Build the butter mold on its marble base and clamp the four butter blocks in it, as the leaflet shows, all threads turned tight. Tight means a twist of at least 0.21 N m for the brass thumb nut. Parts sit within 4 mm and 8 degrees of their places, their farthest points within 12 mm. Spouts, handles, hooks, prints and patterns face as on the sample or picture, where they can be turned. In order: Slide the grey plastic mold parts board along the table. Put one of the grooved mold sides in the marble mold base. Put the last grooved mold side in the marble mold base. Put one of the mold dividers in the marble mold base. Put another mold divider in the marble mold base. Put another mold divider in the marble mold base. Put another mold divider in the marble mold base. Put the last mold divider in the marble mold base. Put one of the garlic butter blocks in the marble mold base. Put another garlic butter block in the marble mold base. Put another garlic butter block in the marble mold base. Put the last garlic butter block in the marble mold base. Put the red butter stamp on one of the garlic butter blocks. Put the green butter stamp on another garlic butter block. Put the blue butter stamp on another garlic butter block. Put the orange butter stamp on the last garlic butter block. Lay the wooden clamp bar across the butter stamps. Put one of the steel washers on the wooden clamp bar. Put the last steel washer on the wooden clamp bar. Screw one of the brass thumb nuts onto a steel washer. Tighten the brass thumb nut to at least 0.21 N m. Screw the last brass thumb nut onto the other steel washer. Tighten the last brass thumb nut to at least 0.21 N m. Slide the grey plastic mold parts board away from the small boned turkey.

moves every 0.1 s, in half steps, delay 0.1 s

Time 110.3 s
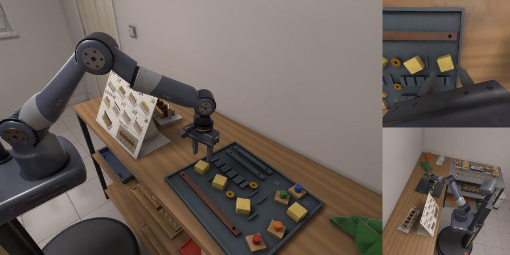C535 R511648400499600500420500560052e437547396

R498516499
R497502501
hold
hold
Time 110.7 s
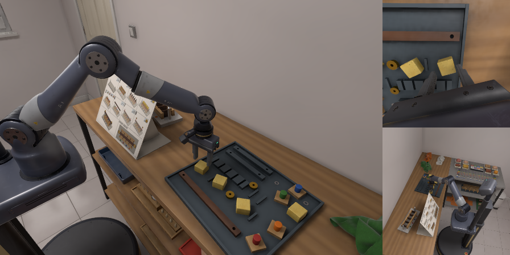C535 R511652400500600500420500560052e439549395

hold
hold
R497498501
R497498503
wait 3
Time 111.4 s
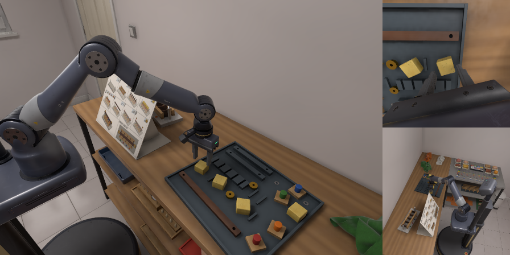C535 R511652401500600500420500560052e439549396

R498508499
R498518499
R498524499
R498522499
R498518499
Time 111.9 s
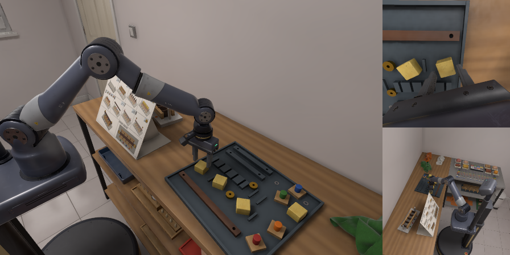C535 R511655401500600500420500560052e440551396

R498512499
R498506499
hold
hold
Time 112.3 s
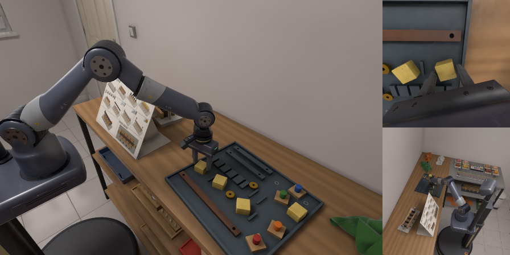C535 R511658401500600500420500560052e441552396

R498498499500500500487
hold
hold
hold
R498496499
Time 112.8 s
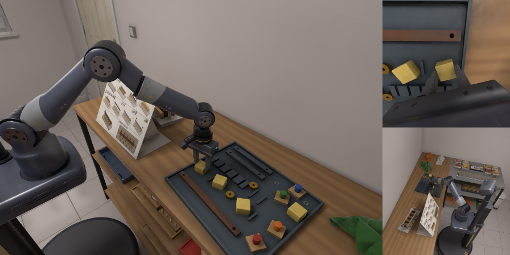C535 R511658401500600500420500560041e441552396

R498480499
R497458503
R494428513501496498500
R488404523500492500500
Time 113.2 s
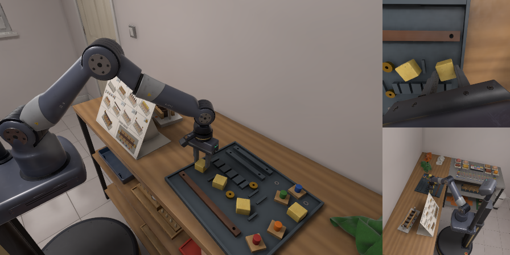C535 R511654401500600500420500560040e440550396

R477394543500486500500
R466398563500480500500
R457408583500476500500
R452426592500474500500
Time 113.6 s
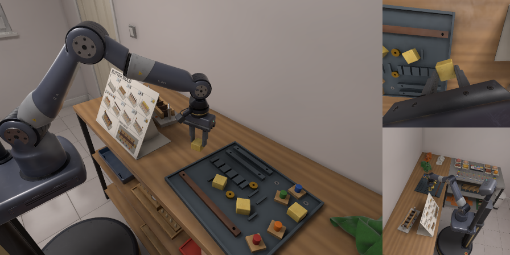C535 R506632410500600500414501551040e430539400

R449440603500472500500
R445452608500472500500
R444464612499472502500
R443470614501472503500
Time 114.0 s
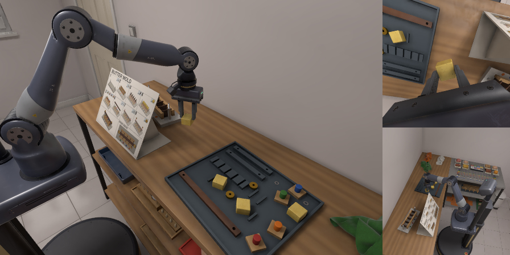C535 R495619432501600499406501533040e419532408

R442478616502472501500
R442484611500472500500
R440488615500472500500
R443492614502472501500
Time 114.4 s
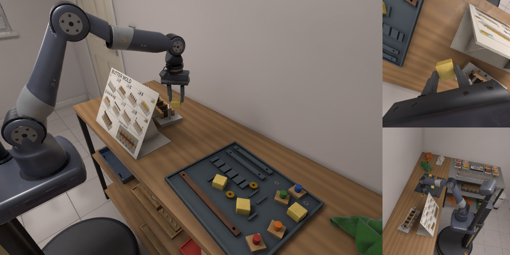C535 R483614457500600499401501512040e413530418

R442492618502472501500
R440494615502472501500
R441498613500474500500
R440500615500472500500
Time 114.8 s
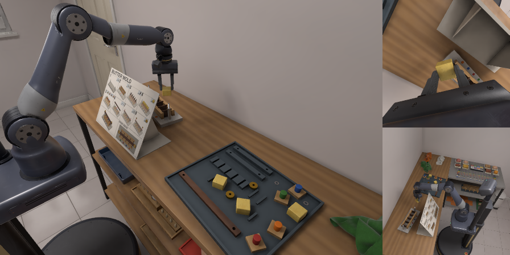C535 R470613483500600499400500491040e409533429

R444508612502472501500
R444514612502472501500
R444526610502474501500
R445536606502474501500
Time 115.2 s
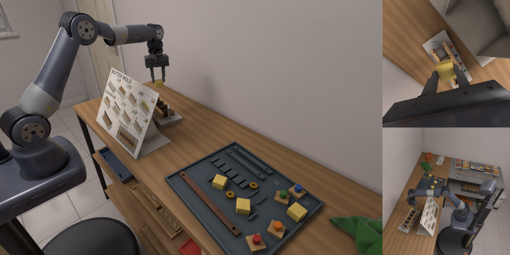C535 R456615511500600499405500467040e406544447

R450554599500474500500
R456572588501478498500
R468588565503484499500
R481586538502490501500
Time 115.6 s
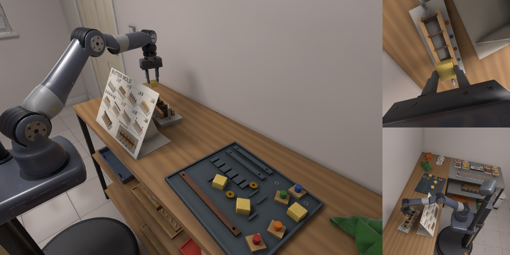C535 R446627531501600499412500452040e405556459

R492570516
R499546504
R499520497
hold
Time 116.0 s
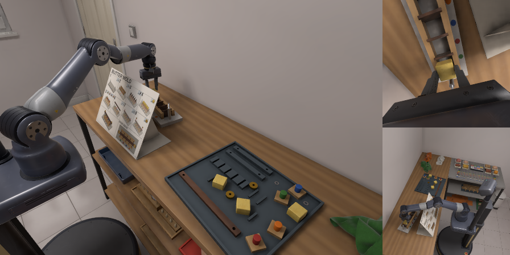C535 R444643537501600499414500449040e405565464

hold
R501496496
hold
hold
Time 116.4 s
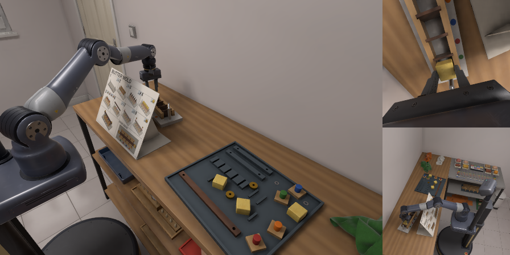C535 R444643537501600500414500449040e405565464

R501498496
R502498494
hold
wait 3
R499502497
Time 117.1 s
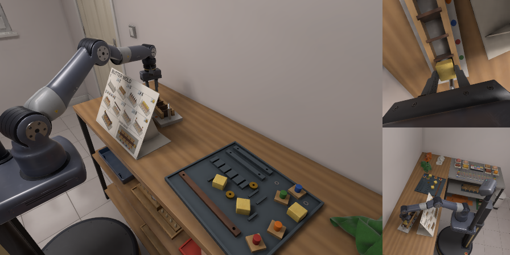C535 R444643536501600500414500449040e405565464

R499510497
R499520497
R501526496
R501528496
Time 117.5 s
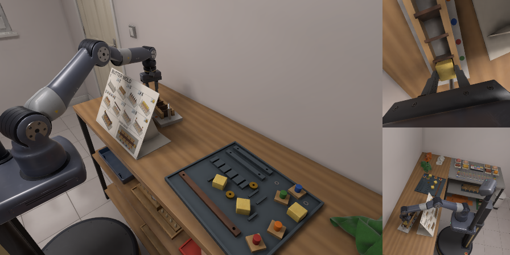C535 R444646536501600499414500449040e405566464

R501522498
R499514497
hold
hold
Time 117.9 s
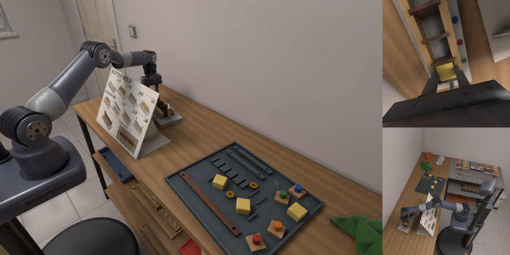C535 R444651536501600499414500449040e406568465

R501498498
hold
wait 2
R499496497500500500511
hold
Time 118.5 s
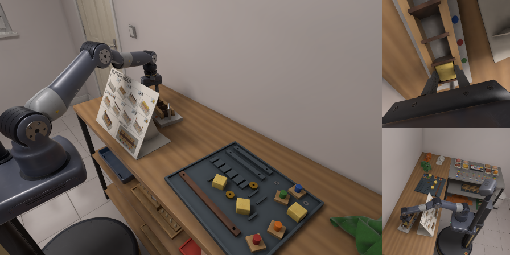C535 R444651536501600499414500449040e406568465

hold
hold
R501490496
R502472494
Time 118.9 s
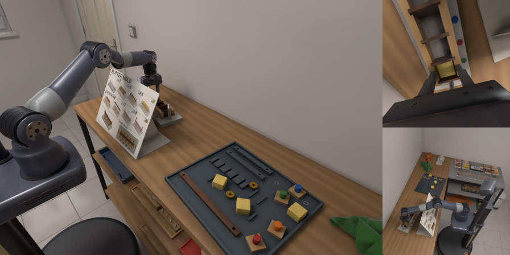C535 R444651536501600499414500449051e406568465

R508448482500502500500
R518426460500504500500
R532418435500508500500
R544428413500514500500
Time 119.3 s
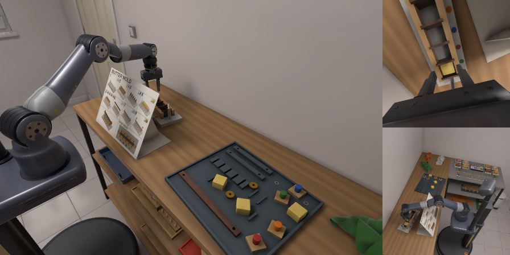C535 R447638531501600500413500450051e406561461

R553440398500518500500
R556452390500520500500
R556466388500522500500
R559472387500524500500
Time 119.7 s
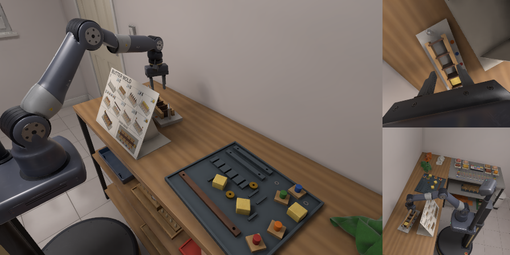C535 R458627509501600500407500463051e408545447

R560478385500522500500
R560482385500522500500
R560486383500522500500
R560488383498522499500
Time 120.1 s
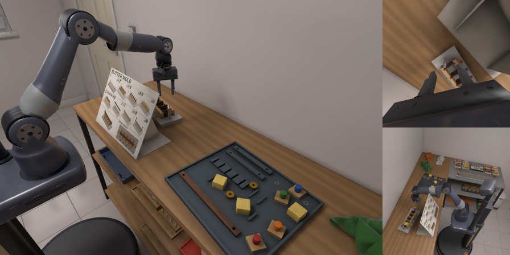C535 R472623484500600500402500480051e411537433

R560490385498522499500
R560494385500522500500
R560494383500524500500
R560494383498524499500
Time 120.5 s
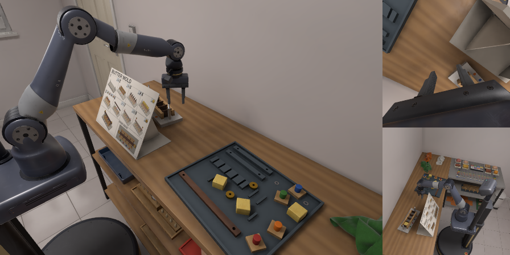C535 R485621459500600500400500497051e416534421

R559496387498522499500
R560498385500522500500
R560502385500522500500
R560506383500522500500
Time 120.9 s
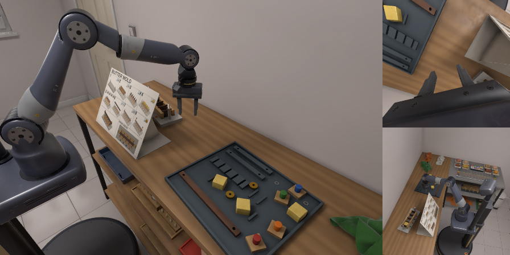C535 R499621434500600500401500514051e422535411

R560512385498522499500
R556514388498522499500
R556522390500522500500
R556532388501522498500
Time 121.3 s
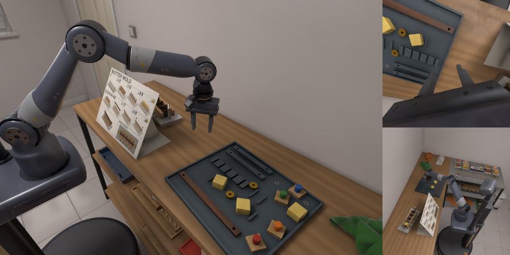C535 R514624406499600500405499532051e433543398

R555546394499520497500
R550562401498518499500
R541578421500516500500
R527588446501510498500
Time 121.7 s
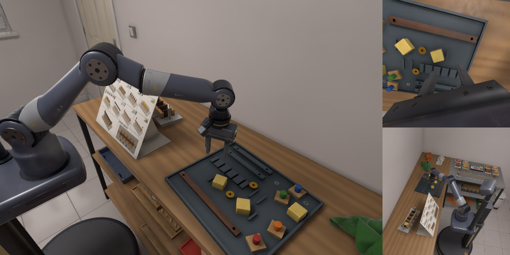C535 R524635387499600500410499544051e441553390

R515578469499504497500
R504556487
R501532498
hold
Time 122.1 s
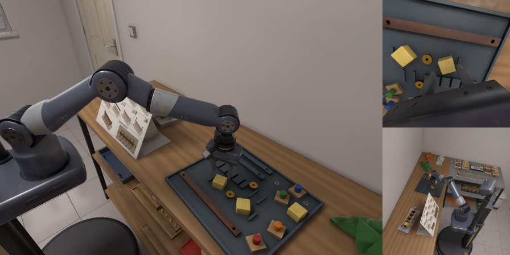C535 R527651381500600500412500547051e447563386

R497500501
hold
hold
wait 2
R495498503
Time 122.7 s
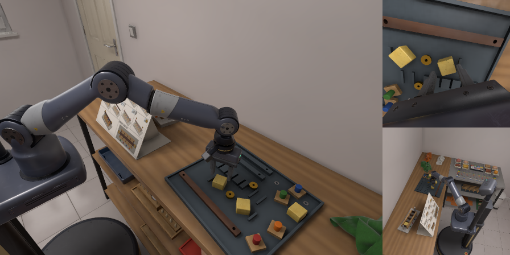C535 R527652381500600500412500547051e448564386

hold
hold
hold
R497506501
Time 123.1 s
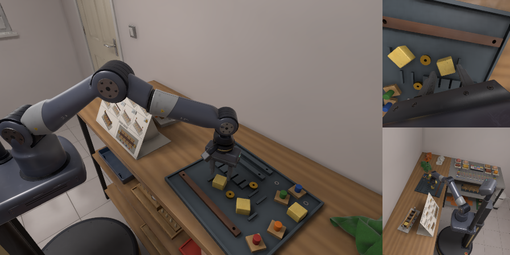C535 R527652381500600500412500547051e447563386

R497516501
R498524499
R498524499
R498518499
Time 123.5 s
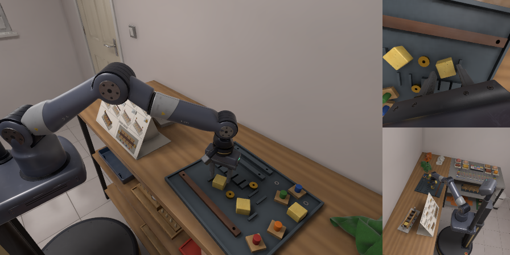C535 R527656381500600500412500547051e448565386

R498510499
R498504499
hold
hold
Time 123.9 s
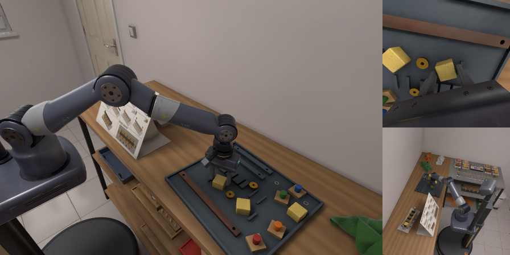C535 R527658381500600500412500547051e449566386

R497498501500500500487
hold
hold
hold
R498496499
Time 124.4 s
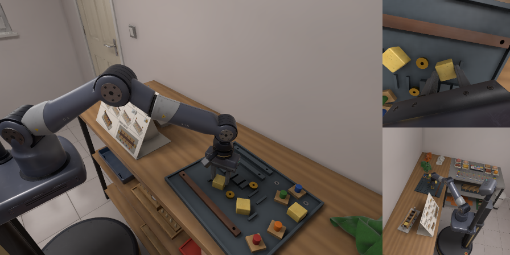C535 R527658381500600500412500547041e449566386

R498480499
R497458501
R492428512500498500500
R484406528500494500500
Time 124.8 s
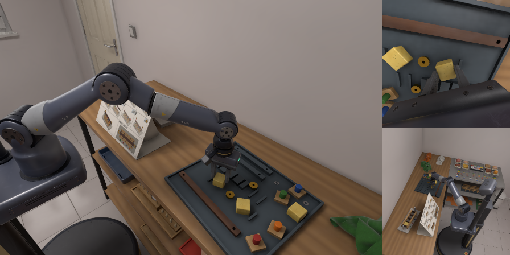C535 R527654381500600500412500547040e448564386

R471400554501488498500
R458412576500484500500
R447428594500480500500
R444442604500476500500
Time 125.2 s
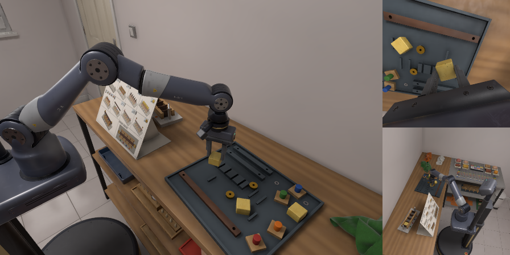C535 R521634392501600500408501540040e440551392

R440456609499476502500
R440468611499476502500
R438476614502476501500
R438482614502476501500
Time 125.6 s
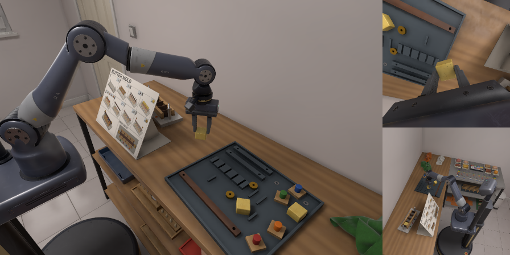C535 R509625416500600499403501522040e429539402

R439488612500476500500
R437492614500476500500
R438494610502476501500
R438496614502476501500
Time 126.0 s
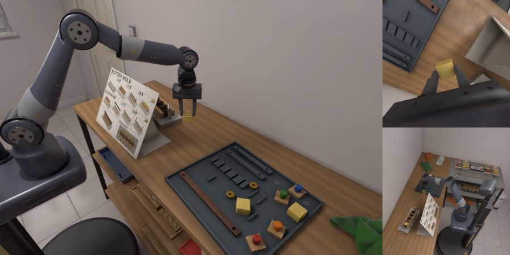C535 R495622441501600499400501504040e421534412

R438496614500476500500
R437498614500476500500
R437500614502476501500
R440502611502476501500
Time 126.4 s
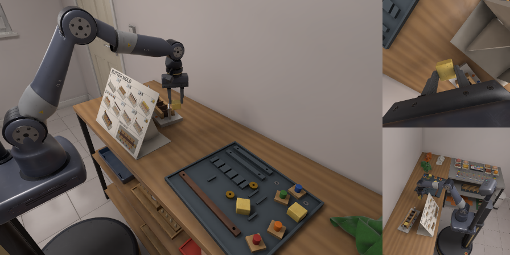C535 R482622466501600499401501486040e415534423

R439504612500474500500
R438508614500474500500
R438514614502476501500
R439520612502476501500
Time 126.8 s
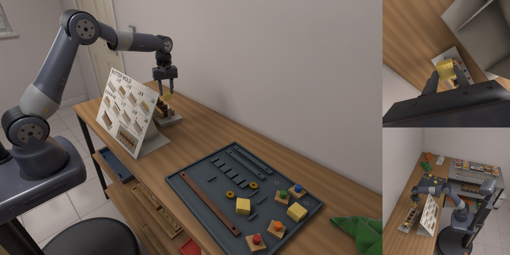C535 R467623495501600499406501465040e410540439

R440528609502478501500
R444538604500482500500
R452554585500486500500
R464564564502492501500
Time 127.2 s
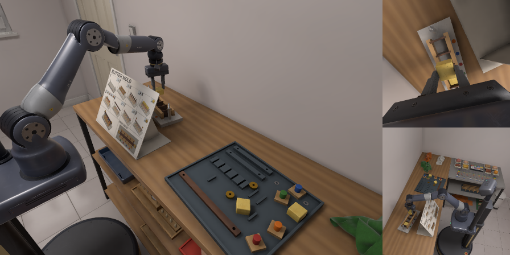C535 R456629516501600499412500452040e408548450

R480558535502496501500
R494542511
R500520500
hold
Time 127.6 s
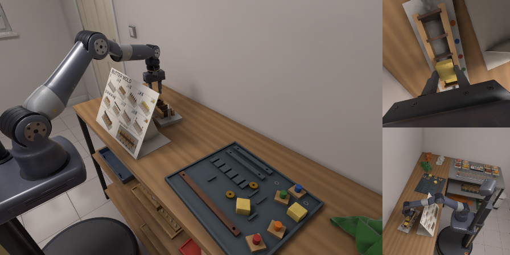C535 R451642525500600499414500449040e408557457

hold
hold
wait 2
R502498494
hold
